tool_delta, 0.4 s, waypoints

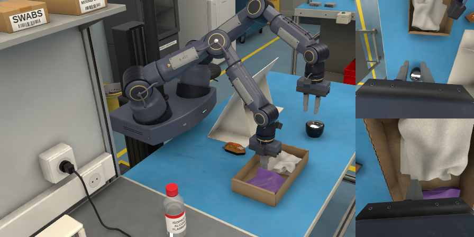R 261 859 1175, 0 100 0, 77 0 -64, 0. L 458 684 1287, 0 100 1, -78 0 62, 29. Base. Camera 880, -4 47 88, 100 8 0

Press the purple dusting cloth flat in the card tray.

R500500502500500500501
